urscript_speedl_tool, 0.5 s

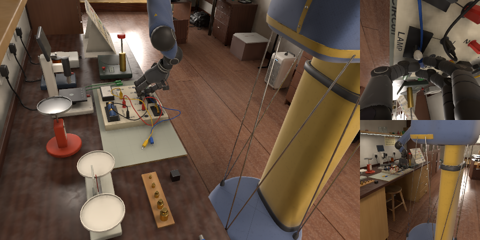R -113 614 1038, -46 84 28, -77 -21 -61, 0, tips 0 -11 161, 15 15 162, -15 0 158. Base. Camera 1431, 5 59 81, 100 -9 0

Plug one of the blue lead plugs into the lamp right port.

speedl(in_tool([0.005, -0.002, 0.008, 0.00, 0.00, 0.00]), a=5)
rq_move(240)
set_thumb([0.000, -0.033, 0.011])
set_index([0.000, 0.041, 0.014])
set_middle([0.000, 0.029, 0.008])
set_base([0.000, 0.000, 0.000])
